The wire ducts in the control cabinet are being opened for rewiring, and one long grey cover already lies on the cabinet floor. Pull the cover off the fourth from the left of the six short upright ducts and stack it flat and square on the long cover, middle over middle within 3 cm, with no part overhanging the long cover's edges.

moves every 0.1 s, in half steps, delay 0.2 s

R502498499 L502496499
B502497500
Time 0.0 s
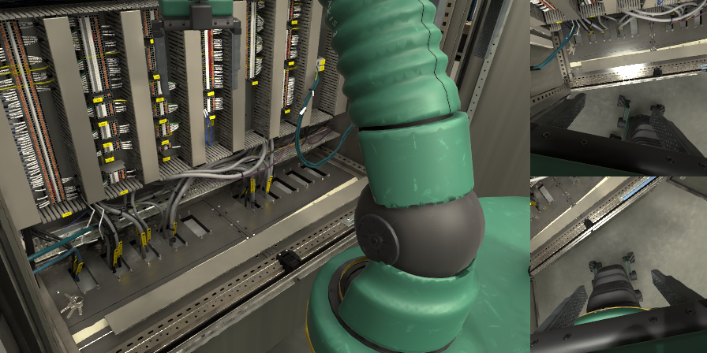C531 R583542420500600500594500535110e630475357 L476561421500600500594500534110e518486355

B508488500
R504498500 L504498500 B516476500
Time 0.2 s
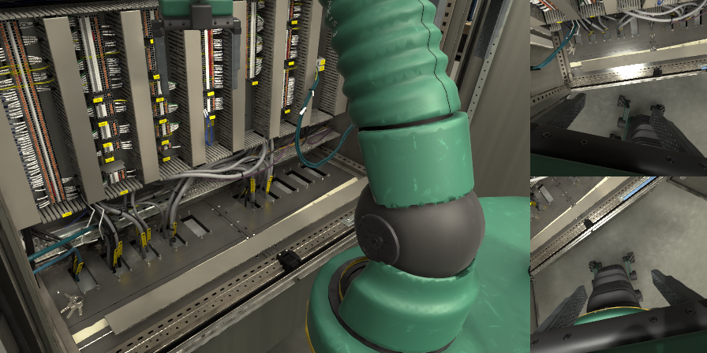C531 R583542420500600500594500535110e630475357 L476561421500600500594500535110e518486356

B523465500
B528457500
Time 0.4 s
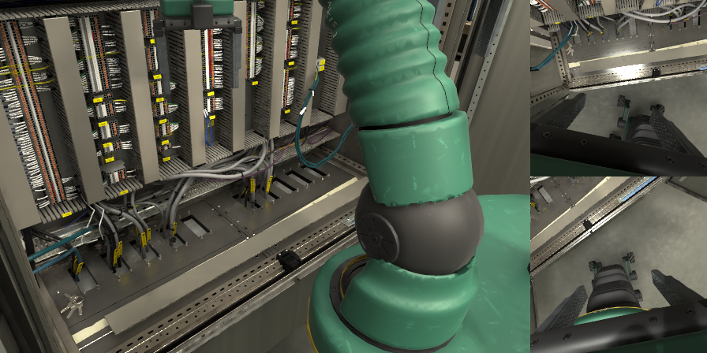C531 R583542421501600500594499535110e632475359 L476561422501600500594499535110e519486358

B531452499
B533451499
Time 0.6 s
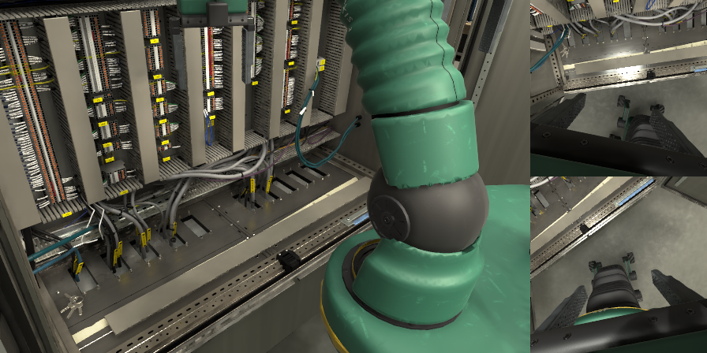C531 R591542431501600500594499535110e637475366 L483561433501600500594499534110e525486365

B531453500
B528459500
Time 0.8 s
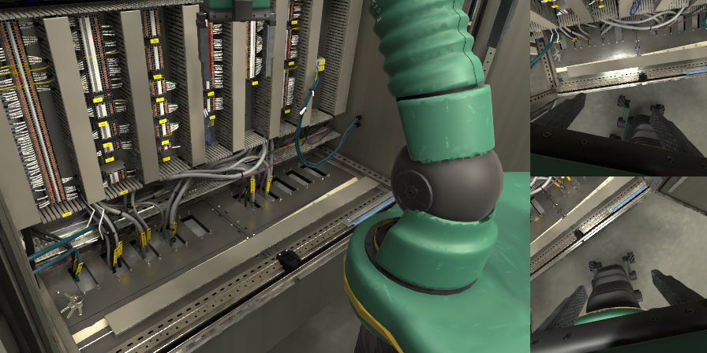C531 R600542442500600500594500534110e645475376 L493561444500600500594500534110e532486375

B523467500
B516477500
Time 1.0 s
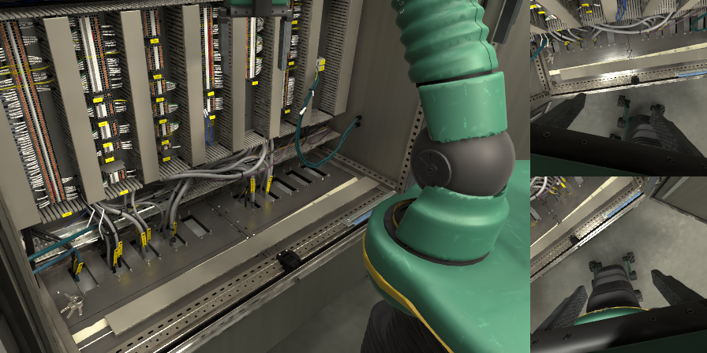C531 R608542453500600500594500534110e652475387 L500561454500600500594500534110e540486385

B508488499
hold
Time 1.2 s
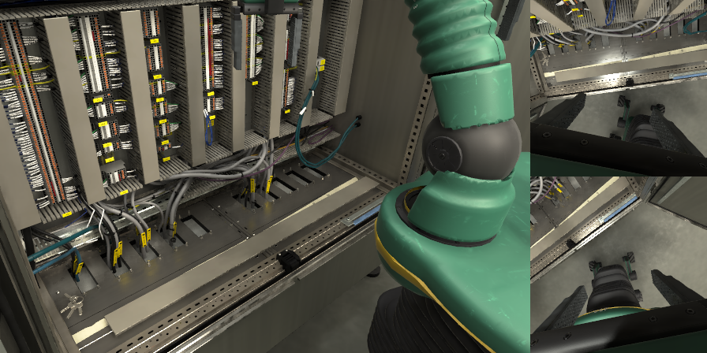C531 R612542458500600500594500534110e658475395 L504561460500600499594500534110e545486393

hold
hold
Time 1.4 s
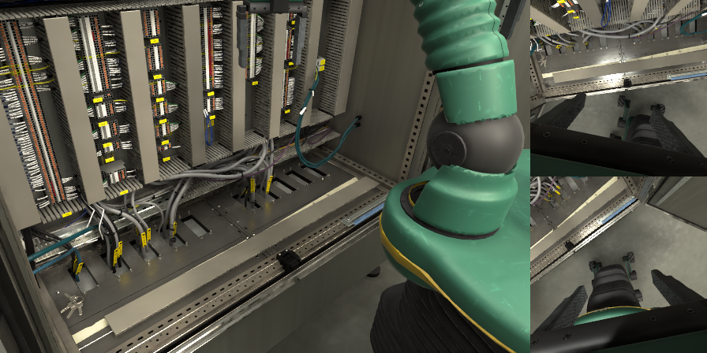C531 R614542461500600500594500534110e660475398 L507561463500600499594501534110e547486396

hold
hold
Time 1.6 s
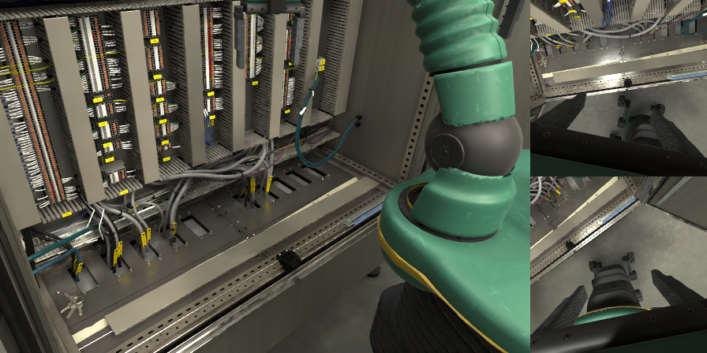C531 R613542460500600500594500534110e660475398 L505561462500600500594500534110e547486396

hold
hold
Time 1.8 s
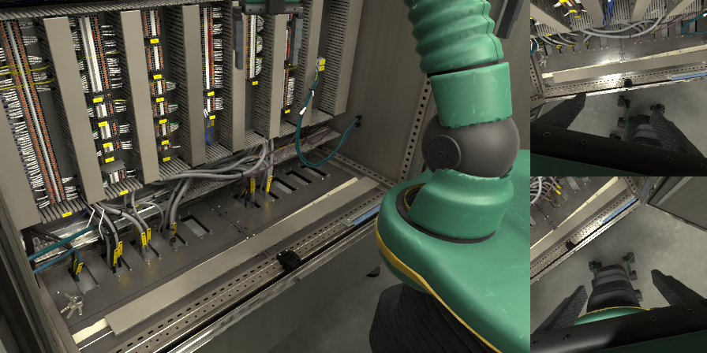C531 R613542460500600500594500534110e660475398 L505561462500600500594500534110e547486396

hold
hold
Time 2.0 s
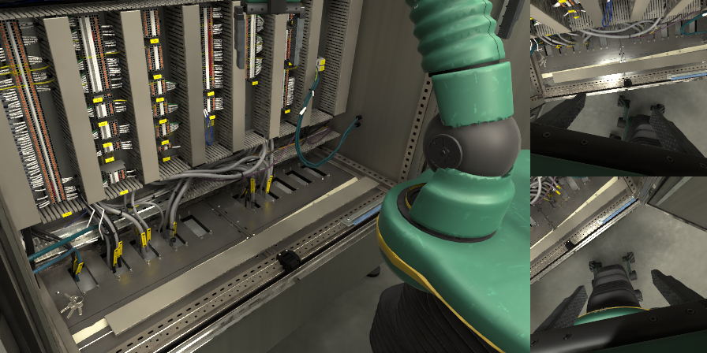C531 R613542460500600500594500534110e660475398 L506561462500600500594500534110e547486396

L498516518510502505500
L495536536520504512496
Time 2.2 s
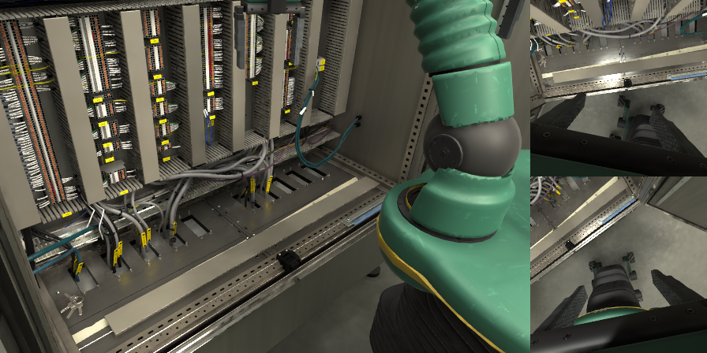C531 R613542460500600500594500534110e660475398 L506561462500600500594500534110e547486396

L493546548527504515500
L493548554533504517494
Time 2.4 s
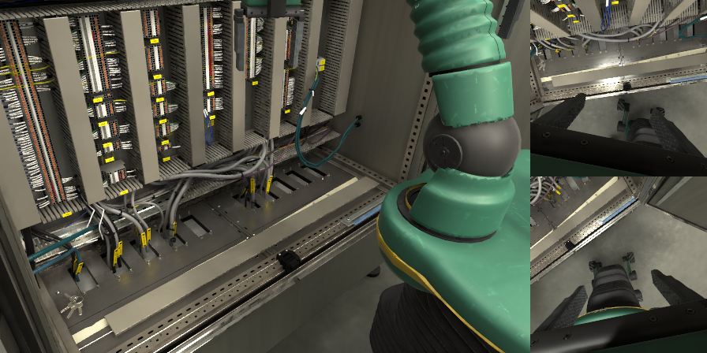C531 R613542460500600500594500534110e660475398 L505564465498600504594500533110e548486396

L494548556534504517500
L495544553534504517494
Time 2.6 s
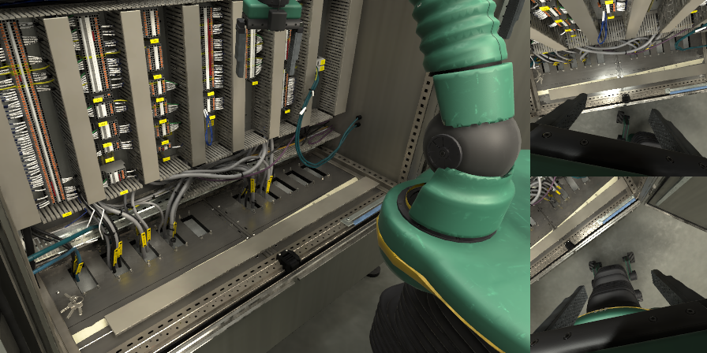C531 R613542460500600500594500534110e660475398 L504569470493599515595502532101e549485395

L495540552534502517500
L496538551536502516493
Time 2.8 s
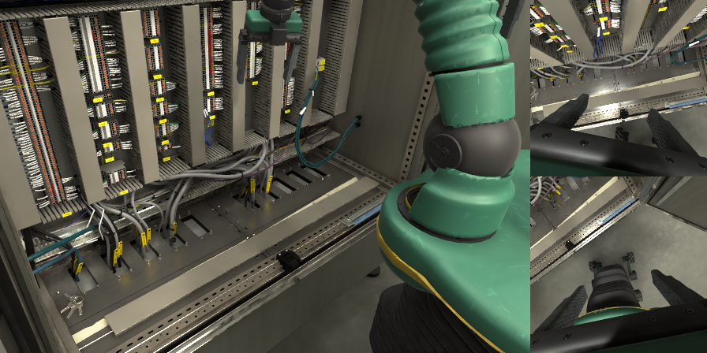C531 R613542460500600500594500534110e660475398 L503575476487596526595504531095e549484394

L496534551536500516500
L496530549536498516493
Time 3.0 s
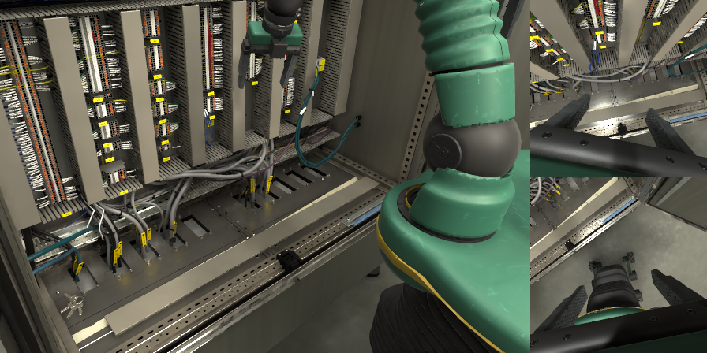C531 R613542460500600500594500534110e660475398 L503579482482591538595506531089e550484394

L497528546536498514500
L497526542536496514494
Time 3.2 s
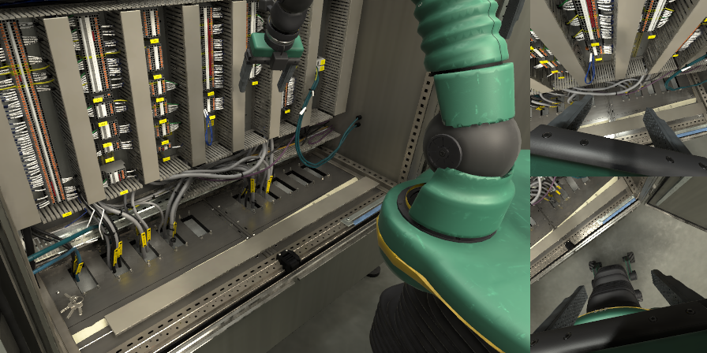C531 R613542460500600500594500534110e660475398 L502583487477584549595507532082e549484395

L496522540536494514500
L496518538536492514495
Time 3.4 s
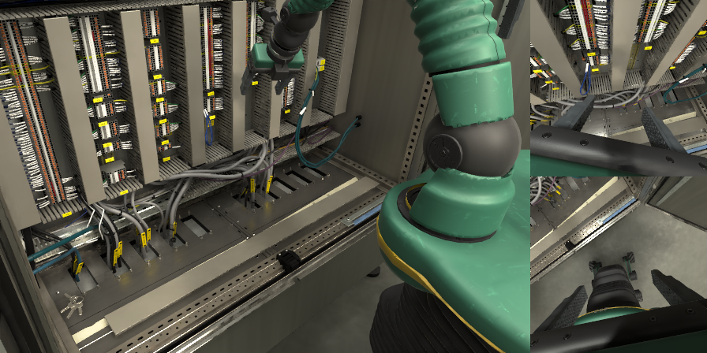C531 R613542460500600500594500534110e660475398 L502586491474578556594508533081e548486396

L497514536535492512500
L496512534535490512497
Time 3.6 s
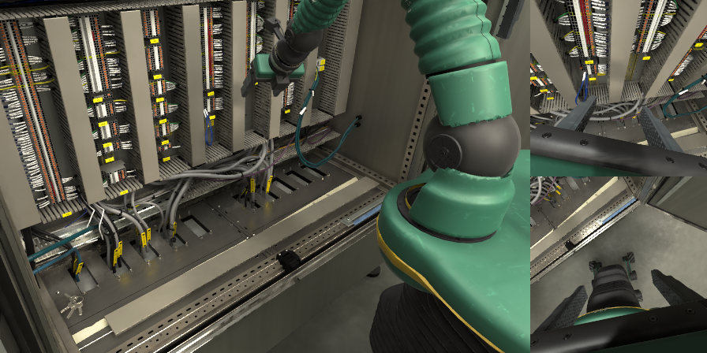C531 R613542460500600500594500534110e660475398 L501589496469569565593508536075e547488399

L493510531534488515500
L494508528534486515500
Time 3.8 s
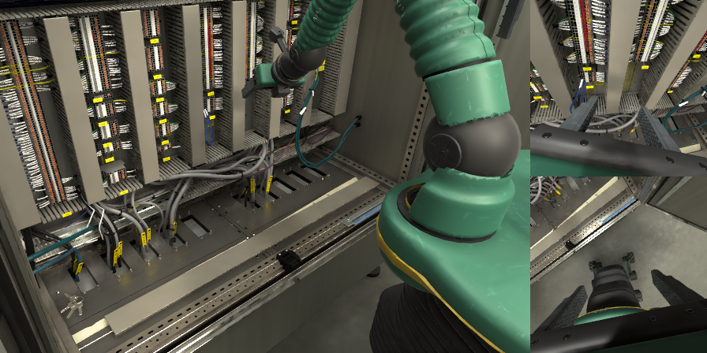C531 R613542460500600500594500534110e660475398 L501591501463557573591507541067e545491403

L493504526532486515500
L492502524532486515500
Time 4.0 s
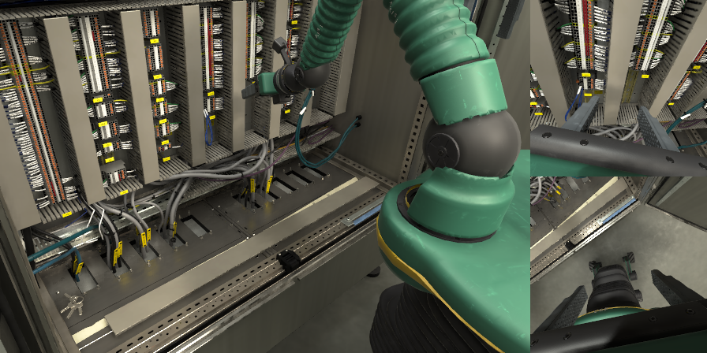C531 R613542460500600500594500534110e660475398 L500592503458549577589506544067e544495408

L491500521532484515500
L490496517531484514500
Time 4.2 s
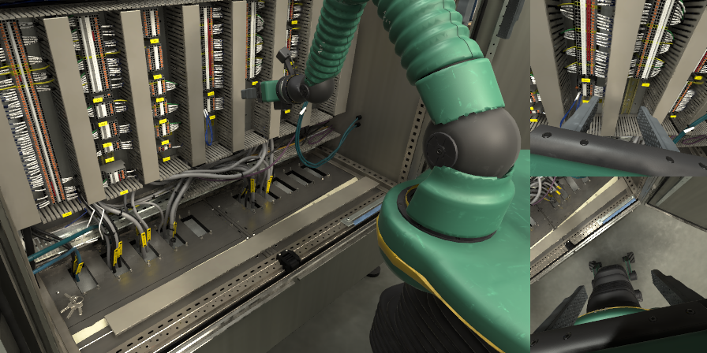C531 R613542460500600500594500534110e660475398 L499593507451534580586505551067e543500414

L491494516529484514500
L491494514527484515500
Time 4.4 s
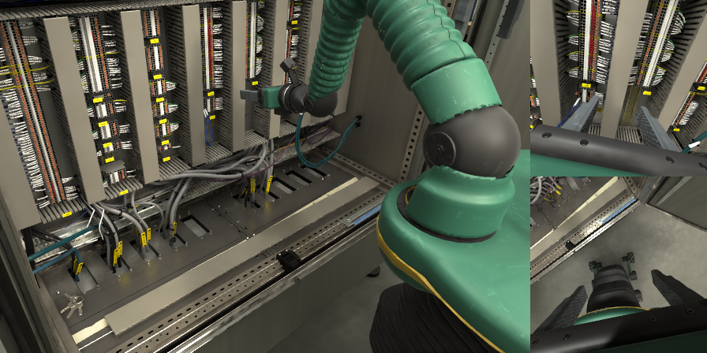C531 R613542460500600500594500534110e660475398 L498594509444522580583503556067e543506420

L492494512522486513500
L490494508515490511500
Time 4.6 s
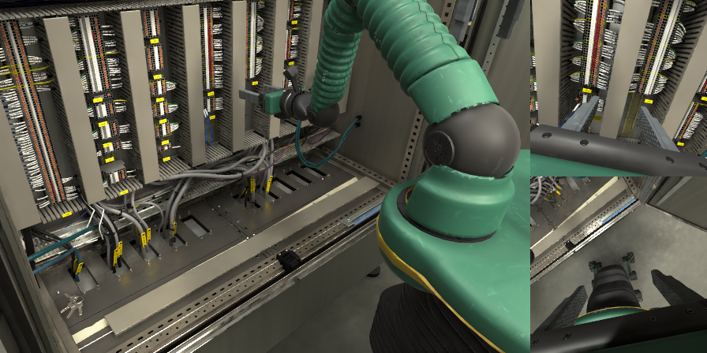C531 R613542460500600500594500534110e660475398 L497593511439511578579501561067e543513424

L495494504509496505500
hold
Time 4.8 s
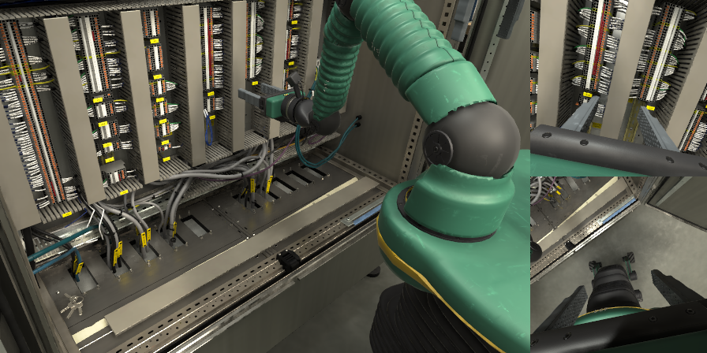C531 R613542460500600500594500534110e660475398 L495593512435503576576500565067e544518428

hold
hold
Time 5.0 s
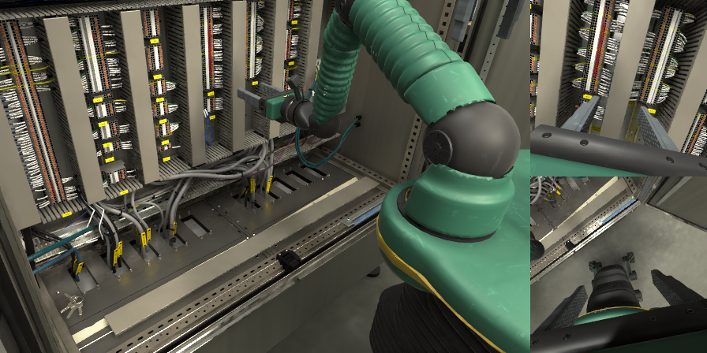C531 R613542460500600500594500534110e660475398 L495593513434500575575500566067e544521429

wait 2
L501494497
L503494497
hold
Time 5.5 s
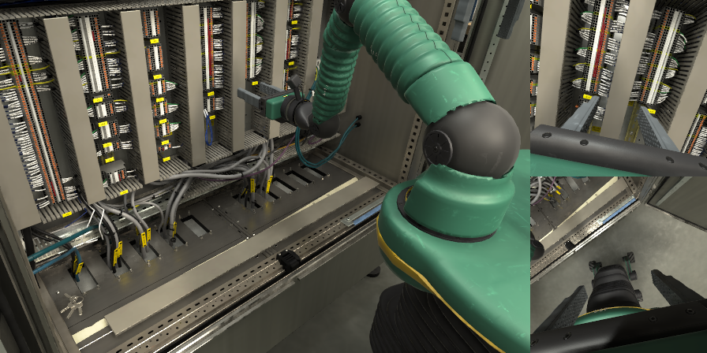C531 R613542460500600500594500534110e660475398 L495593513434500575575500566067e544521429

L502496499
hold
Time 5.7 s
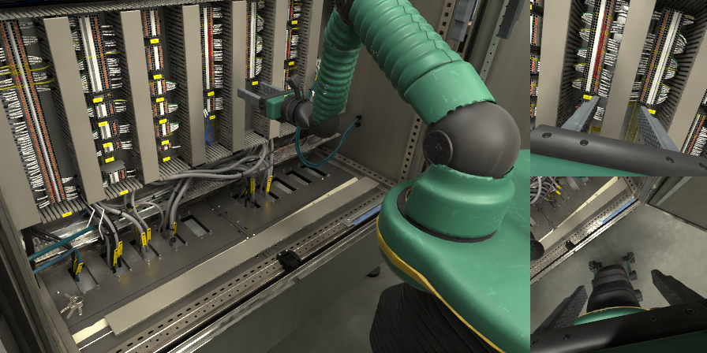C531 R613542460500600500594500534110e660475398 L495593513434500575575500566067e544521429

L498496501501500502497
L489496511
L479496523500498500497
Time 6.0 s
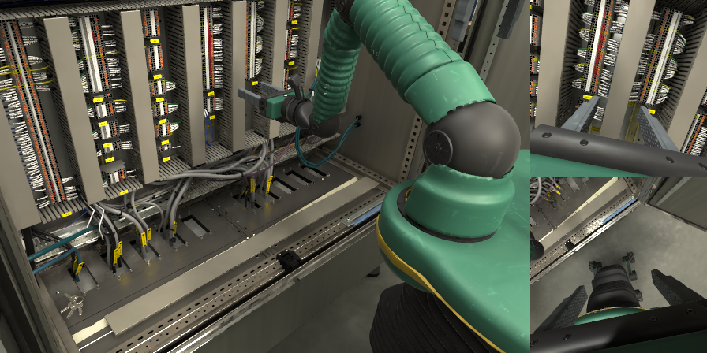C531 R613542460500600500594500534110e660475398 L495593513434500575575500566067e544521429

L472498533500498500500
L472498533
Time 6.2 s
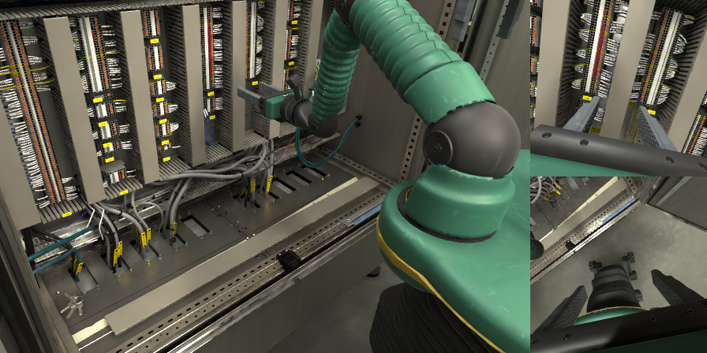C531 R613542460500600500594500534110e660475398 L494592514434500575575500566064e544522430

L474496527
L480496521
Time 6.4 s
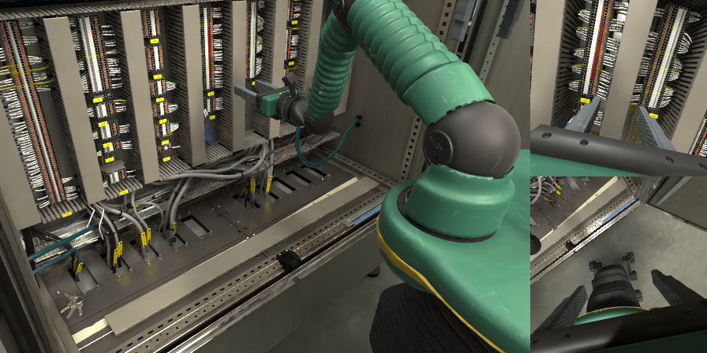C531 R613542460500600500594500534110e660475398 L491592518434500575575500566061e543523430

L487496516
L493496509500500500497
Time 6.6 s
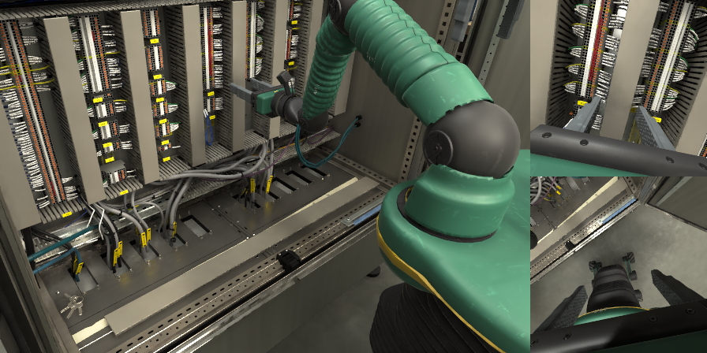C531 R613542460500600500594500534110e660475398 L488592521433499575575500567061e542525431

L497498503
hold
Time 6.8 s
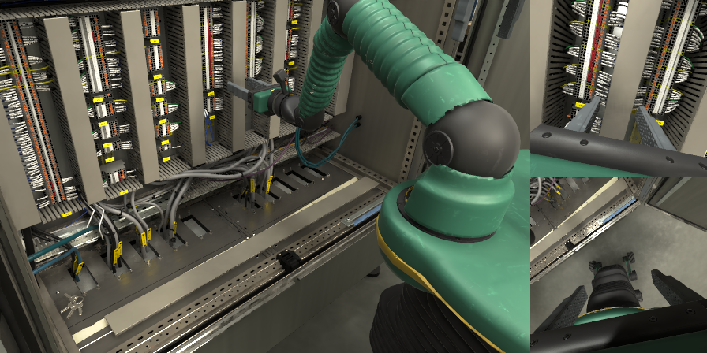C531 R613542460500600500594500534110e660475398 L487592522433499575575500567061e542526431

hold
L502496499500500500460
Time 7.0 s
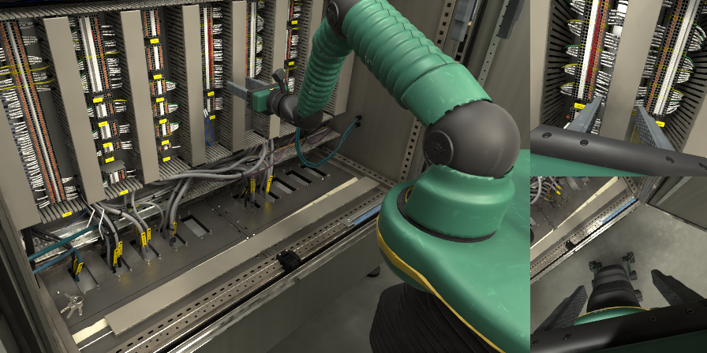C531 R613542460500600500594500534110e660475398 L486593523433500575575500567058e542527431

L502496499500500500460
L501496497500500500460
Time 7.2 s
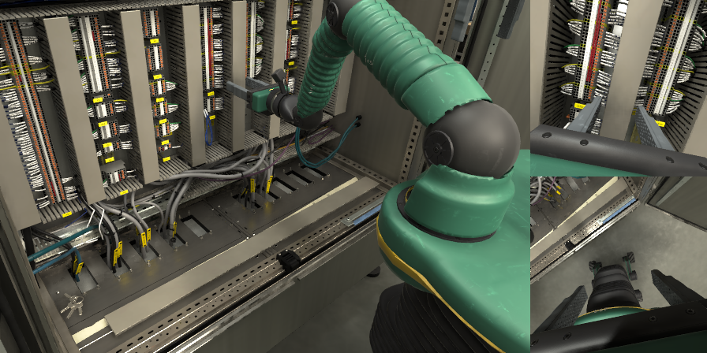C531 R613542460500600500594500534110e660475398 L486593523433500575575500567058e542527431

L501496497500500500490
L503496497500500500490
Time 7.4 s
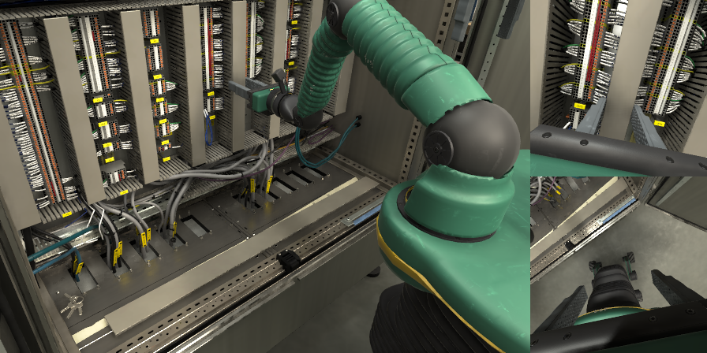C531 R613542460500600500594500534110e660475398 L486593523433500575575500567044e542527431

L510496487500500500490
L521496477
L533496463
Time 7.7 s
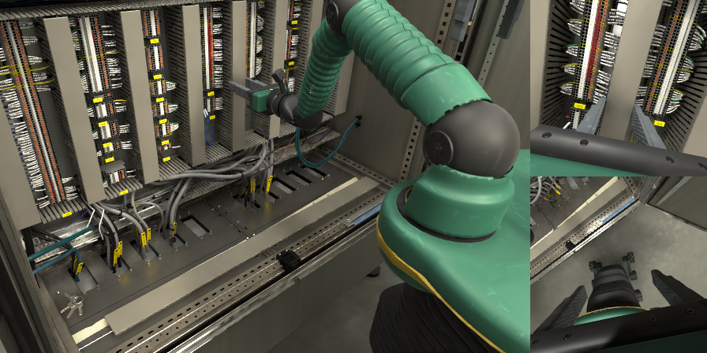C531 R613542460500600500594500534110e660475398 L486593523433500575575500567044e542527431

L536492460
L544496453e506480493
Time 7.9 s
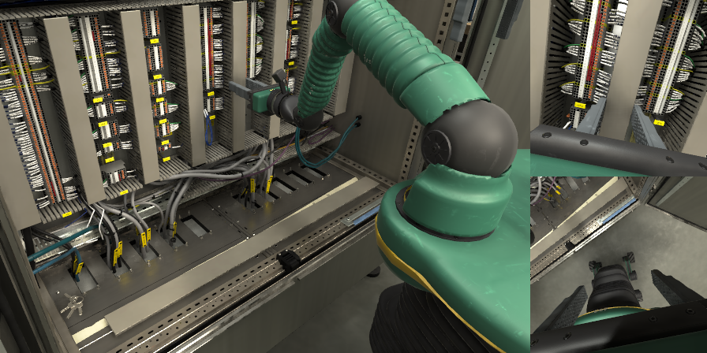C531 R613542461500600500594500534110e660475398 L487593522434500575575500566044e542526431

L551496443
L548496442
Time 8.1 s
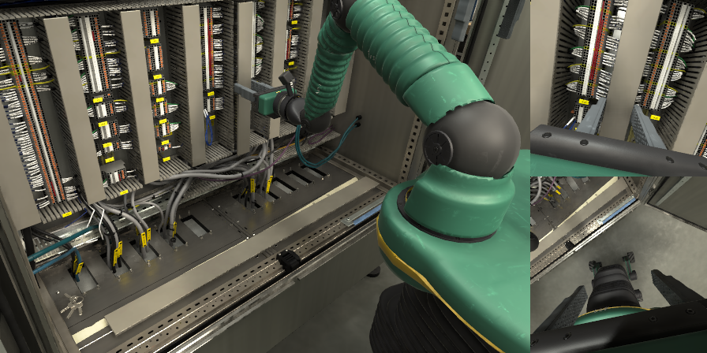C531 R613542460500600500594500534110e660475397 L491592518434500575575500566044e543523430

L539494452
L524496473
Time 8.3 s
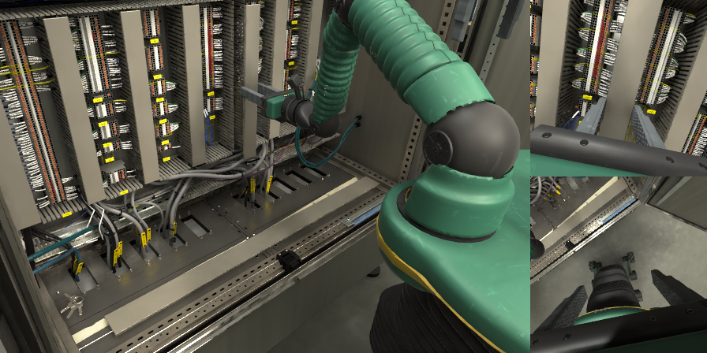C531 R613542460500600500594500534110e660475398 L496593512434500575575500566044e544521429

hold
hold
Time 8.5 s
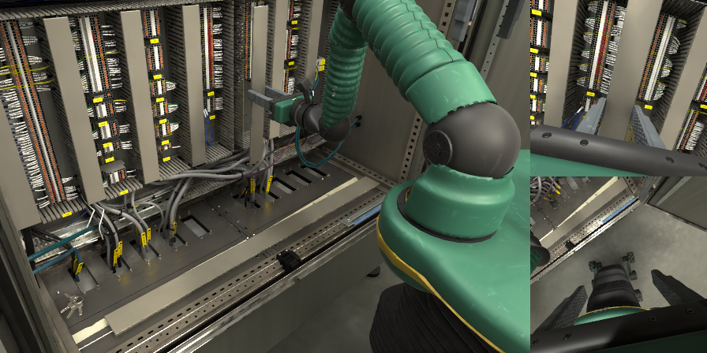C531 R613542460500600500594500534110e660475398 L500593508434500575575500566044e545519429

hold
L508500488488502503500
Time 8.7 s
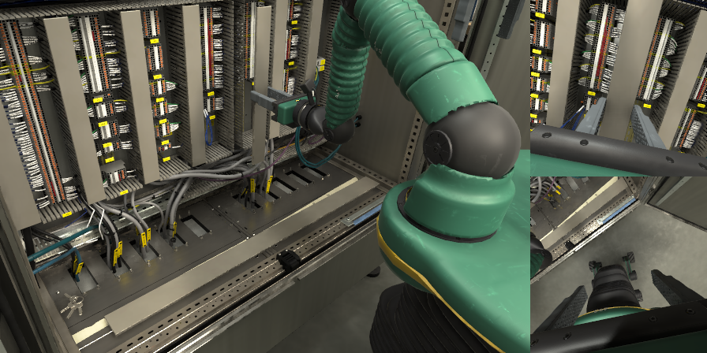C531 R613542460500600500594500534110e660475398 L502592506434500575575500566044e546519429

L518506480475506503500
L522512474469508504500
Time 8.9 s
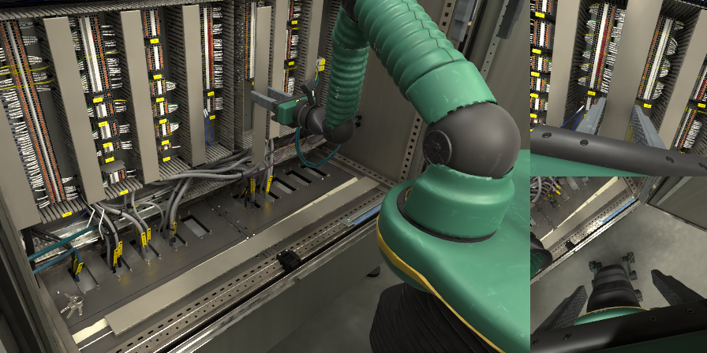C531 R613542460500600500594500534110e660475398 L501593506433500575575500567044e546519429

L522516474465508503500
L522520474463510504500
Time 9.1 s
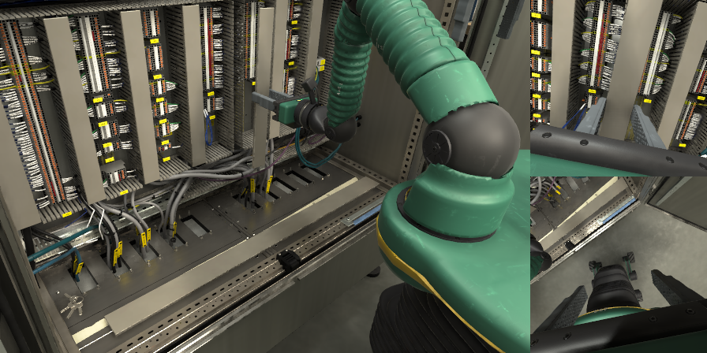C531 R613542460500600500594500534110e660475398 L503594504435506576576507565044e547515427

L521522477463512504500
L519526477463512504500
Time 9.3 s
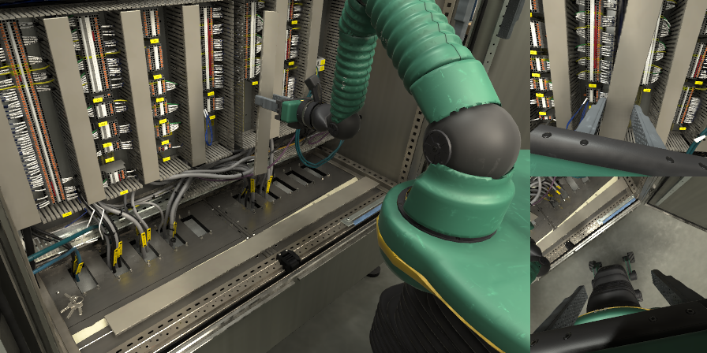C531 R613542460500600500594500534110e660475398 L506596501437514577578516561044e548511425

L517528478464512506500
L515530479465514505500
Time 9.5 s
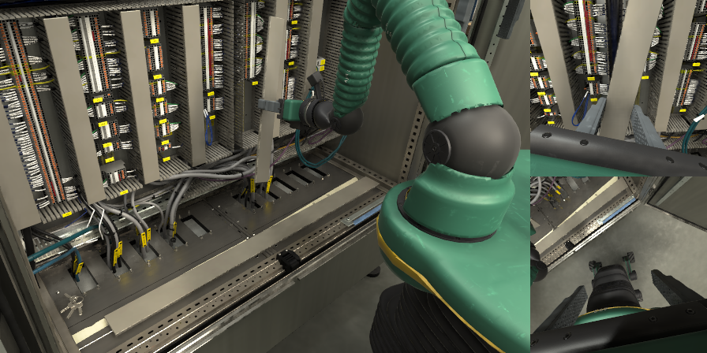C531 R613542460500600500594500534110e660475398 L508598499440524577580525554044e549507423

L514530482465516505500
L512534480465516503500
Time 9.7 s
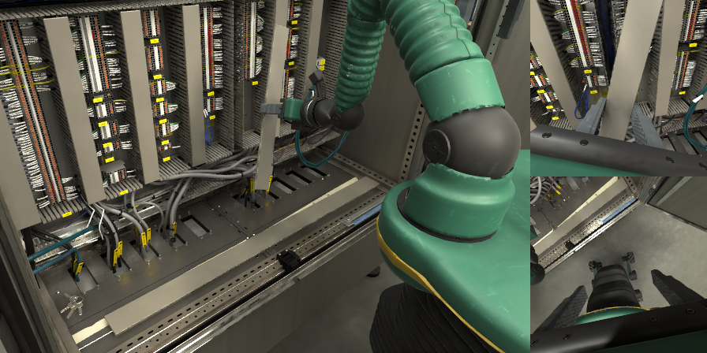C531 R613542460500600500594500534110e660475398 L509601497442531576581532549044e551504421

L510536481465516503500
L510538483467516504500
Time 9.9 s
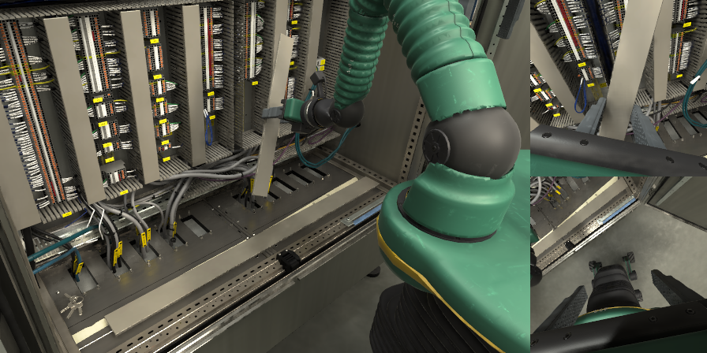C531 R613542460500600500594500534110e660475398 L511604495446540574583539540044e551503420

L509540484467518504500
L509542486465518503500
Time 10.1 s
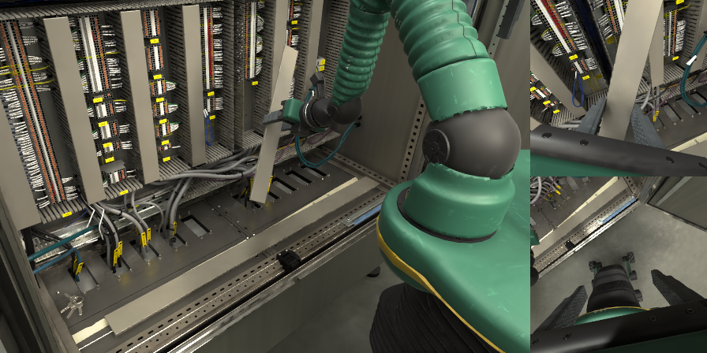C531 R613542460500600500594500534110e660475398 L512610493451551571585546526044e552501419

L508544486467518502500
L506548487467518502500
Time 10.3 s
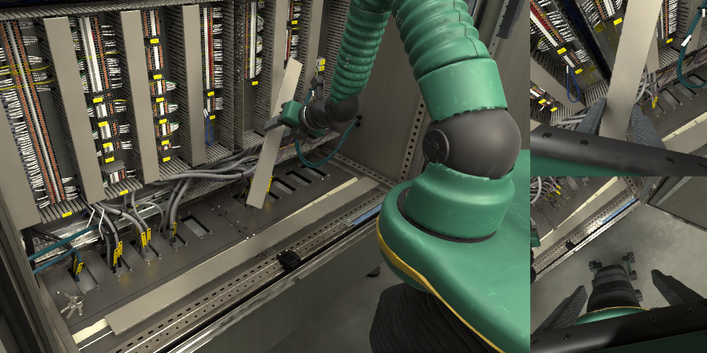C531 R613542460500600500594500534110e660475398 L513614491454558567585550515044e552501419

L506550487466520501500
L506552487468520500500
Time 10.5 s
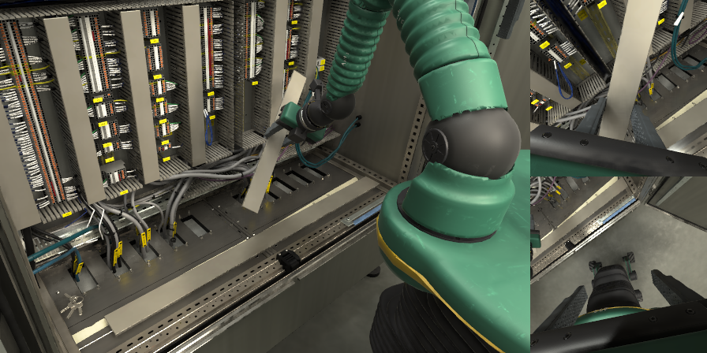C531 R613542460500600500594500534110e660475398 L514619490458566562585552502044e553502420

L504554488468520500500
L502556488470520499500
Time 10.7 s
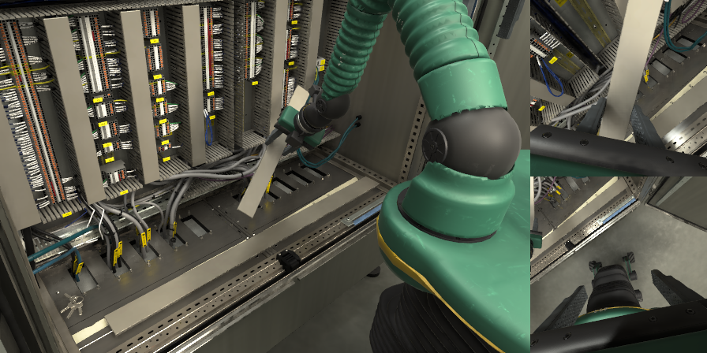C531 R613542460500600500594500534110e660475398 L514625489462573556585552489044e554504421

L505560490469522497500
L503562490468522495500
